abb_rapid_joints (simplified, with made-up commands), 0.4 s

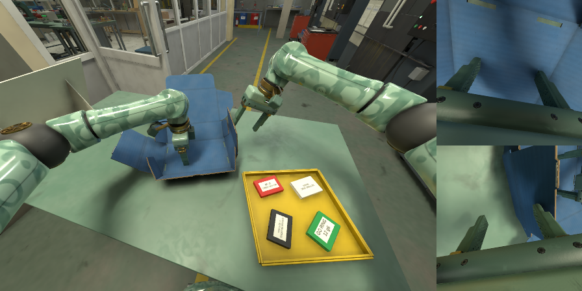R joints 99 28 -79 75 135 -102 71, 585 -96 126, -6 40 -92, -12 91 40, 75. L joints 91 27 -85 85 115 -108 10, 555 124 15, 0 -1 -100, 99 14 0, 90. Torso joints 254. Base. Head 0 46. Camera 181 0 439, 69 0 -72, 0 -100 0
T_ROB_R: MoveAbsJ [98.6,28.2,-78.7,75.2,134.9,-101.5,70.5], v10, fine, tool0;
T_ROB_R: g_MoveTo 75.4;
T_ROB_L: MoveAbsJ [91.1,26.5,-85.5,84.9,115.4,-107.6,10.4], v10, fine, tool0;
T_ROB_L: g_MoveTo 89.9;
Set_torso [253.9];
Set_base [0.0,0.0,0.0];
Set_head [0.0,46.0];

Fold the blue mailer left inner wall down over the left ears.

T_ROB_R: MoveAbsJ [100.2,33.0,-79.6,73.0,137.6,-108.0,67.7], v200, fine, tool0;
T_ROB_R: g_MoveTo 59.7;
T_ROB_L: MoveAbsJ [90.4,26.5,-85.5,84.6,114.9,-107.1,9.9], v10, fine, tool0;
T_ROB_L: g_MoveTo 90.3;
Set_base [0.0,-0.1,0.0];
Set_head [0.1,46.0];
